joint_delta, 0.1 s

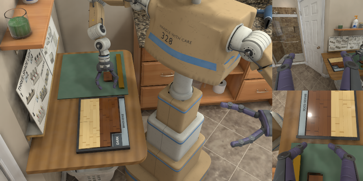R joints 10 80 -56 124 -31 -20 151, 240 -325 73, 25 34 -91, 74 -67 -5, 59, tips 0 -38 146, 0 37 146. L joints -3 52 53 113 -75 32 155, 371 376 467, 65 -76 -7, -76 -65 2, 126, tips 0 75 146, 0 -74 147. Torso joints 653. Base. Camera 952 497 1119, -54 -46 -71, -66 75 1

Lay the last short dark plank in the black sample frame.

R417599460495642581439500t500500500i500500500 L500500500500500499501500
